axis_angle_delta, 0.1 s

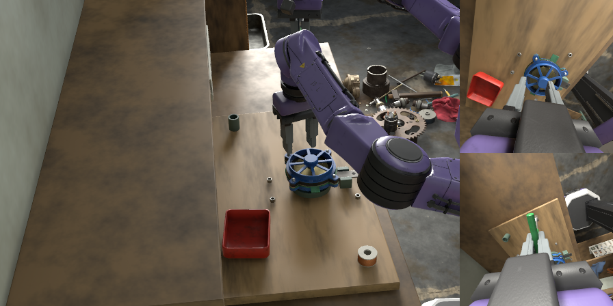R 452 -339 215, 0 0 -100, -99 17 0, 11. L 473 -73 132, 0 0 -100, -94 -34 0, 42. Base. Camera 538 1027 982, 6 -78 -62, -100 -1 -7

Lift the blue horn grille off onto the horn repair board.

right position: 0.0 0.0 0.1; gripper: 0.0
left position: -1.9 0.5 0.2; rotation: 0.00 0.00 -1.00 11.0
base: 0.0 0.0 0.0
